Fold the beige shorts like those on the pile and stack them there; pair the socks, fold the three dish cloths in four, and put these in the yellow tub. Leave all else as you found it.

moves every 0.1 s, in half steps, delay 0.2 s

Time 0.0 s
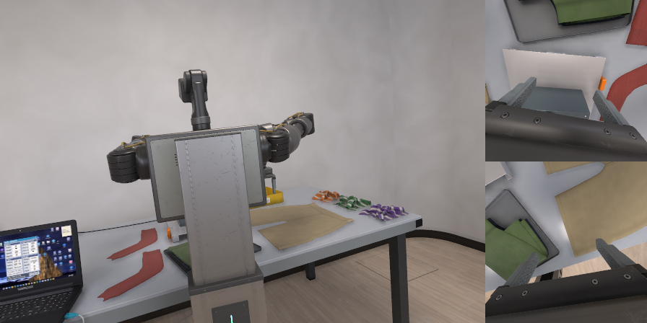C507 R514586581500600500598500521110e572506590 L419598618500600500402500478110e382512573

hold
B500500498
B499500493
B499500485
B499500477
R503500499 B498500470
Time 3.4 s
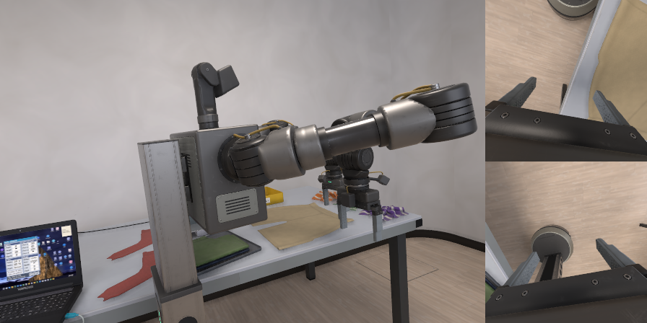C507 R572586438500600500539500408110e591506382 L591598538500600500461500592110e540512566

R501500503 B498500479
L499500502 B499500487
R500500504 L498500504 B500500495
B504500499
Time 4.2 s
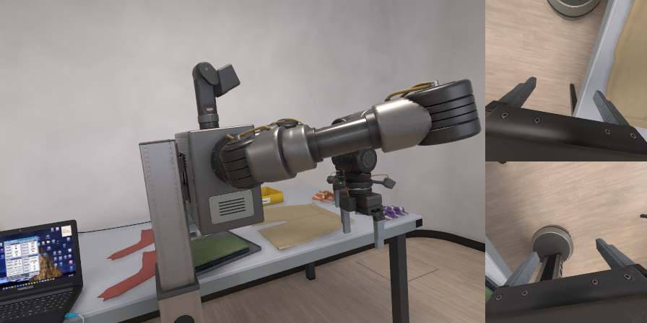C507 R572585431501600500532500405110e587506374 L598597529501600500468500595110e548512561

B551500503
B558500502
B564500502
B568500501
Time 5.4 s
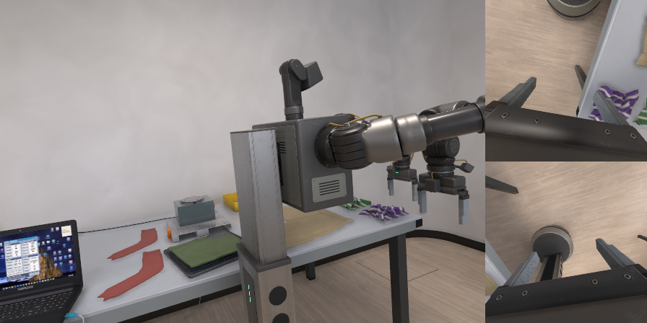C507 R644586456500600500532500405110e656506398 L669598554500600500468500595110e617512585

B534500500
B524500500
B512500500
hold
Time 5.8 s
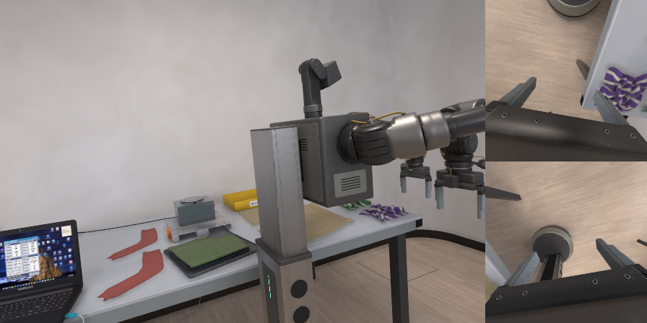C507 R660586461500600500532500405110e674506404 L685598560500600500467500595110e635512591

hold
hold
hold
hold
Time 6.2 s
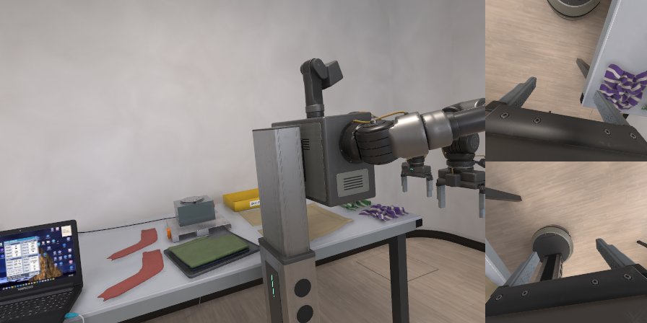C507 R661585462500600500532500405110e677506406 L686597561500600500467500594110e637512592

hold
hold
hold
B500500502
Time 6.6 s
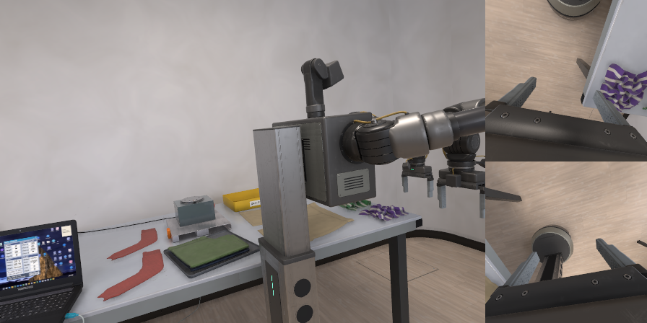C507 R661586462500600500532500405110e676506405 L687598560500600500467500595110e638512592

B502500507
B504500514
B507500522
B509500529
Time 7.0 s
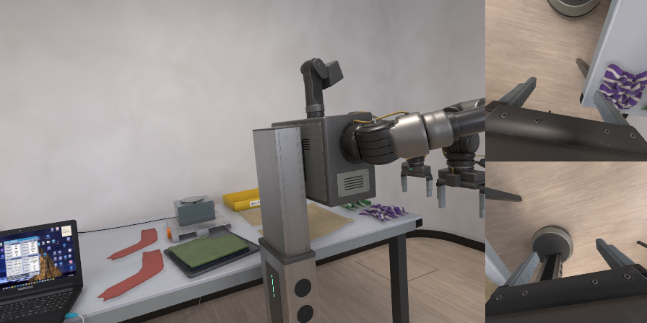C507 R662586463500600500533500406110e677506406 L686597562500600500466500594110e637512593

L500500504 B511500537
R501500503 B513501543
L498500504 B515501550
B517501556
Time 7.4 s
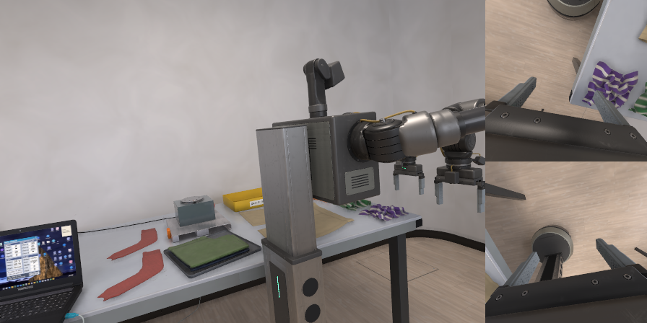C507 R668586474500600500541500409110e687506417 L684598575500600500458500591110e633512600

R500500504 B519501561
B521501567
B522501571
B523502576
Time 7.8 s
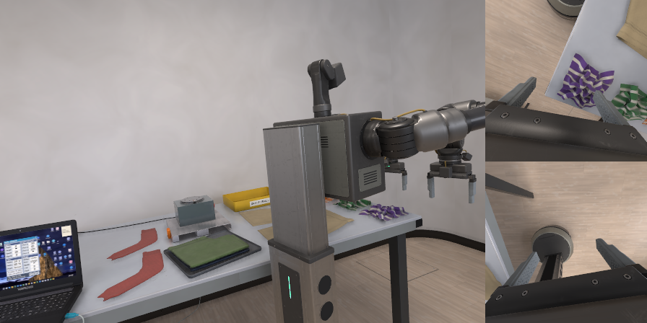C507 R677586497500600500556500417110e704506442 L675598599500600500444500583110e622512615

L497500501 B524502580
B526502583
B526502583
B527502588
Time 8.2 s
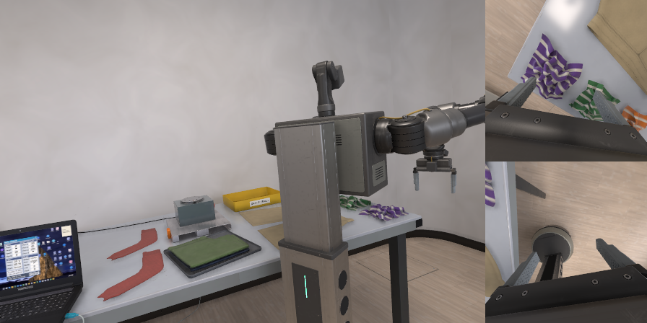C507 R682586528500600500573500431110e721506481 L659598627500600500427500568110e603512631

B527502589
B527502588
B527503589
B527503588
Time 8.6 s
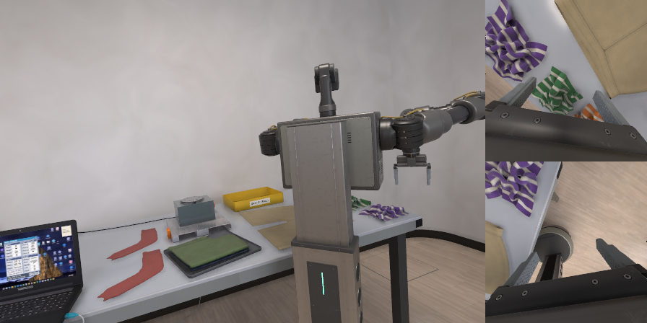C507 R681586565500600500587500451110e730506527 L633598655500600500412500548110e579512644

B527502585
B526502581
B525502582
B524502578
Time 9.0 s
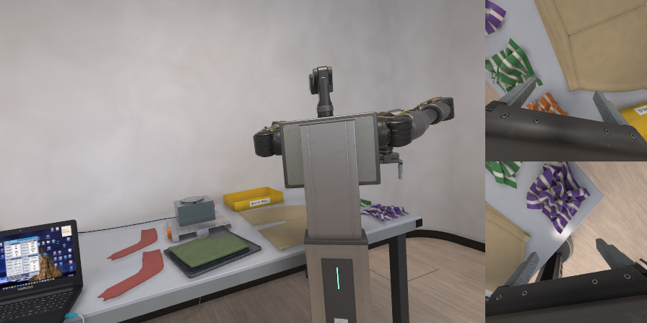C507 R669586600500600500597500475110e726506576 L601598675500600500403500525110e550512651

B523502573
B521502570
B520502565
B518502558
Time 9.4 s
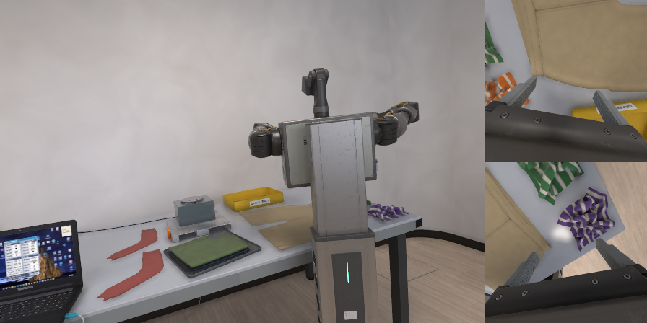C507 R652586627500600500600500497110e713506618 L569598685500600500400500502110e525512651

B517502552
L503498499 B514501546
B512501539
B510501533
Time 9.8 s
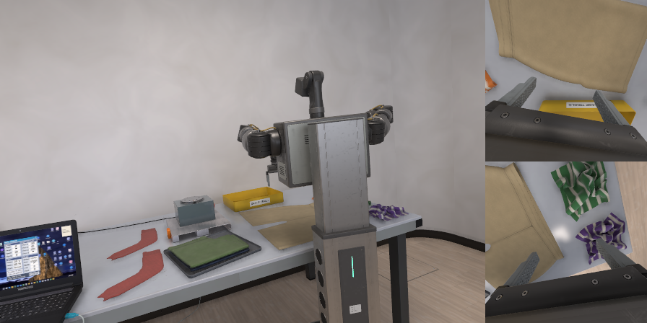C507 R635586645500600500599500514110e696506647 L543598688500600500401500486110e505512647

R503498497 B508501527
B506501520
B504501512
R503500497 L503500499
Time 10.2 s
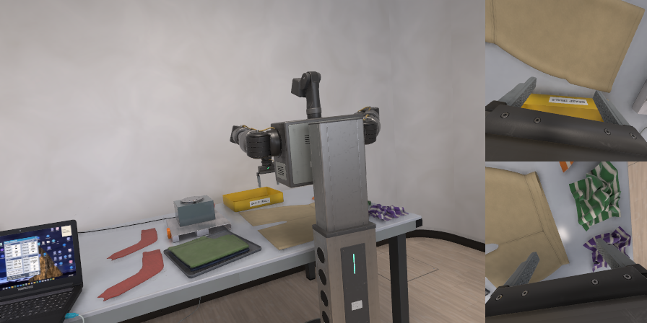C507 R626586654500600500597500523110e684506663 L530598688500600500403500477110e494512643

hold
hold
hold
R497500501
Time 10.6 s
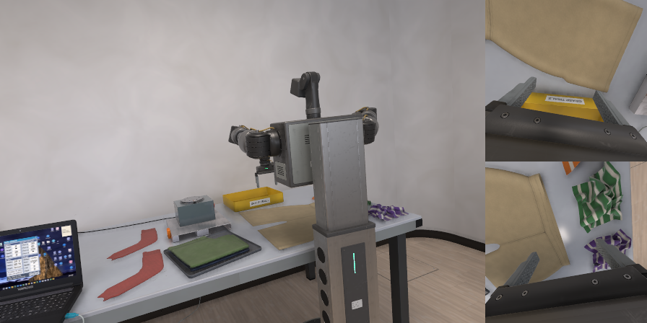C507 R625586655500600500597500524110e682506665 L528598688500600500403500476110e492512642

hold
hold
hold
R500500500500502500460 L498500499500502500460 B500500500
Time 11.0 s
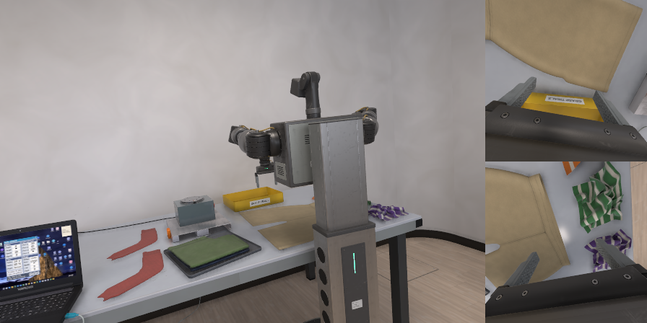C507 R624586655500600500597500524110e682506665 L528598688500600500403500475110e492512642

R494500508500508500460 L492500498500508500460
R487502518500516500460e490490502 L484500497500516500460e488484497
R482504529500524500460e483480503 L476502495500524500460e483480494
R477506536500532500460e478476505 L468504494500532500460e477480492
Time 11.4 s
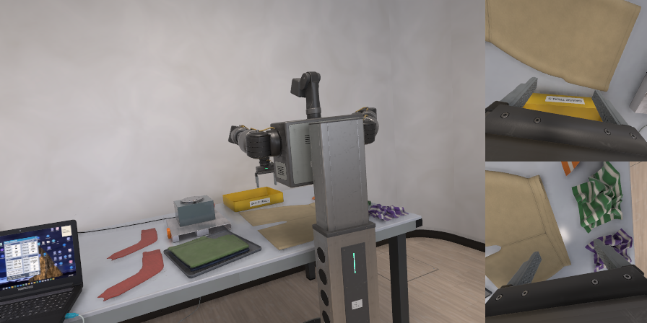C507 R624586656500600500598500521095e682506666 L527598688500600500402500479099e492512642

R476510537500536500467e474480508 L466506493500536500463
R476514537500536500500e470482508 L466508493500536500500
R476518537500536500500e472484509 L467508496500536500500
R476520537502536501500e472488509 L467512496500536500500
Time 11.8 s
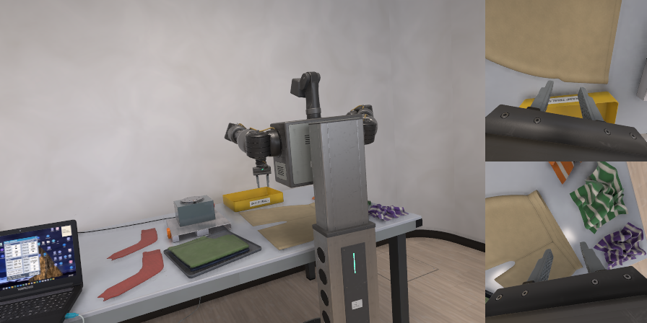C507 R619588663500600500600500498046e677502667 L521599687500600500400500501042e488509641

R477522536502536501500e472488509 L469514496500536500500
R478526534502536501500e471500511 L469516496500536500500e477510494
R479530532500534500500 L468516498500536500500
R479532532500534500500 L468518498500536500500
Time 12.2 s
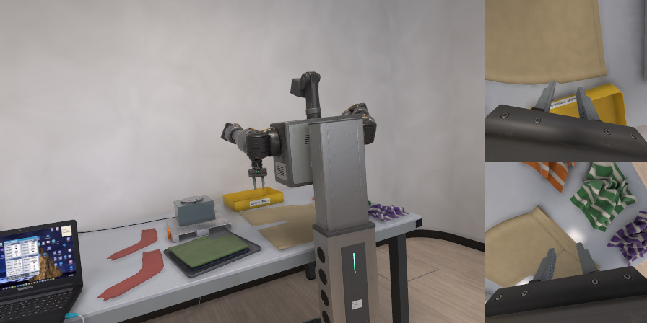C507 R615592670500600500596500473040e671499669 L515601686500600500404500526041e483508639

R479534532500536500500 L470520499500534500500
R481536531502536501500 L472524498500534500500
R480538528502536501500 L472524498500536500500
R481540526502536501500 L470526499500536500500
